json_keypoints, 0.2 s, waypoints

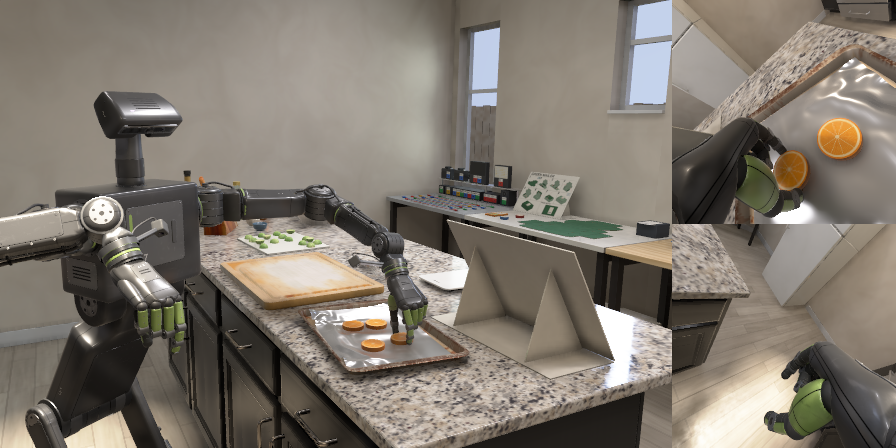R 428 -284 170, 0 0 -100, 100 0 0, 30, tips 15 15 125, 15 78 125, 7 44 74, -9 41 66, -21 39 60. L 584 304 23, 1 0 -100, -83 56 -1, 31, tips 15 -14 124, 15 -77 126, 6 -44 69, -10 -40 61, -21 -39 55. Base. Camera 1152 -896 534, -52 83 -18, 85 53 0
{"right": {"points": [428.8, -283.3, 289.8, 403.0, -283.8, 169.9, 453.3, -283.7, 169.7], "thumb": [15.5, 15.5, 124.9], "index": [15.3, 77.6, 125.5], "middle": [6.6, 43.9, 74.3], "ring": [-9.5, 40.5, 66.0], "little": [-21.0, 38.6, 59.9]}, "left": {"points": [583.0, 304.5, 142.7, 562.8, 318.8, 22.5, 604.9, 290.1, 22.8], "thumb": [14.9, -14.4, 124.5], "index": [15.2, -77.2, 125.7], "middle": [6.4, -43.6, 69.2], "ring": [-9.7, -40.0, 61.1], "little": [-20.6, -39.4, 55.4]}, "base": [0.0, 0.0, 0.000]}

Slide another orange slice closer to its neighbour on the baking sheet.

{"right": {"points": [428.9, -283.3, 289.7, 403.2, -283.9, 169.9, 453.3, -283.8, 169.6], "index": [15.4, 77.6, 125.4], "middle": [6.5, 44.1, 73.7], "ring": [-9.5, 40.6, 66.0], "little": [-20.5, 38.7, 59.2]}, "left": {"points": [583.0, 304.7, 142.7, 569.0, 314.7, 22.6, 598.7, 294.4, 22.8], "thumb": [15.5, -26.5, 123.3], "index": [16.3, -65.6, 124.3], "middle": [6.4, -43.6, 66.2], "ring": [-9.7, -40.0, 58.1], "little": [-20.6, -39.5, 53.4]}, "base": [-0.1, 0.1, 0.000]}
